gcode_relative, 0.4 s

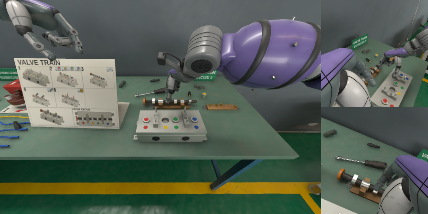R 534 -28 161, -1 26 -97, 100 -2 -2, 34, tips 15 13 124, 15 81 126, 7 43 74, -10 40 66. L 461 223 341, -41 -49 -77, -77 64 0, 25, tips 15 -19 125, 15 -75 125, 6 -43 74, -10 -40 66. Base. Head 0 42. Camera 188 0 413, 74 0 -67, 0 -100 0

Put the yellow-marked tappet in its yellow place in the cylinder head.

T1 G91 G1 X52.3 Y-85.4 Z-29.7 A14.1 B-1.1 C-21.8 S33.8
T2 G91 G1 X0.0 Y0.0 Z0.0 A0.0 B0.0 C0.0 S24.9
